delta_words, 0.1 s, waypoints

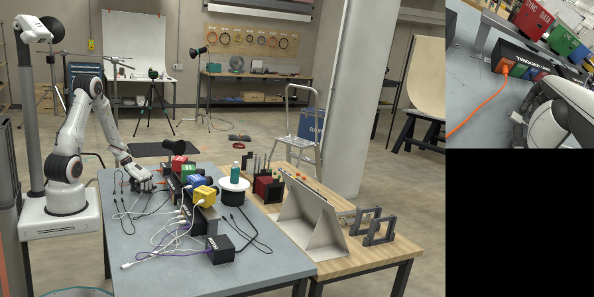R -376 838 1657, 0 100 0, 98 0 -18, 13, tips 24 42 155, 25 91 156, 9 62 105, -14 57 93, -30 55 85. Base. Camera 836, 2 31 95, 100 -8 0

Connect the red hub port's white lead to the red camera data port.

R left 2 down 2 tipaway 0 close 5t500504500i500496501m500501500r500500500l500500500 B500500500
